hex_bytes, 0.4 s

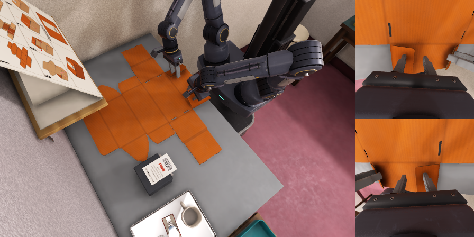R 31 842 671, 19 94 -28, -52 34 79, 45. L 113 842 548, -18 94 28, -52 -34 78, 45. Base. Camera 1685, 5 90 44, 100 -5 0

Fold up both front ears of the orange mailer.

81D9AE62D6428088019758266506389AC80D806981800800800
